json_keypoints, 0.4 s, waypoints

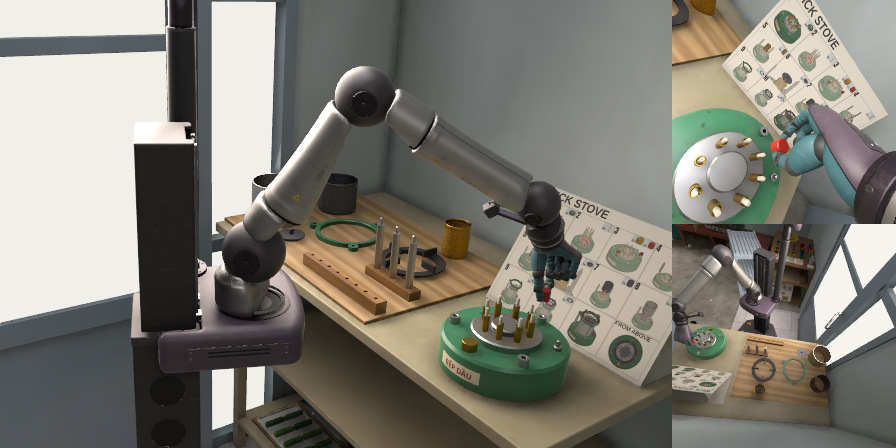R 616 -79 162, 3 -6 -100, 80 61 -1, 9, tips 15 29 124, 15 62 125, 6 45 62, -10 43 56, -22 41 51. Base. Camera -98 -1204 776, 23 90 -37, 97 -22 6
{"arm": {"points": [612.2, -72.5, 282.2, 604.1, -88.4, 162.6, 627.6, -70.5, 162.3], "thumb": [15.3, 28.7, 124.1], "index": [15.3, 61.7, 125.4], "middle": [6.1, 44.8, 62.4], "ring": [-9.9, 42.9, 56.0], "little": [-21.6, 41.4, 51.0]}, "base": [0.0, 0.0, 0.000]}

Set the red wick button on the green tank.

{"arm": {"points": [628.1, -117.2, 237.9, 621.9, -130.0, 118.3, 639.8, -121.1, 118.1], "thumb": [16.2, 42.8, 119.6], "index": [17.4, 46.7, 120.5], "middle": [6.0, 44.8, 62.4], "ring": [-10.0, 43.2, 55.8], "little": [-21.2, 41.4, 51.0]}, "base": [-0.1, 0.2, 0.000]}
